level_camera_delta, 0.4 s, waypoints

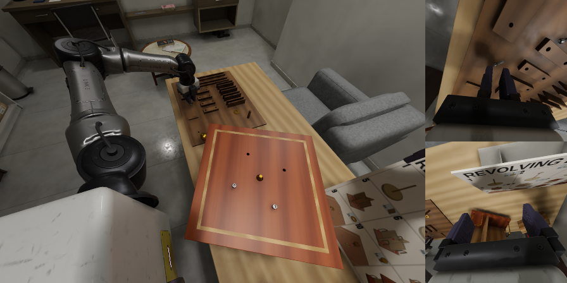R 440 275 87, 0 100 0, 32 0 -95, 94. L -112 520 583, 1 100 0, 76 -1 65, 17. Base. Head 71 58. Camera 574, 0 85 53, 100 0 0

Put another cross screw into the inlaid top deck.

R500499500 L499499490500582501500 B500500500
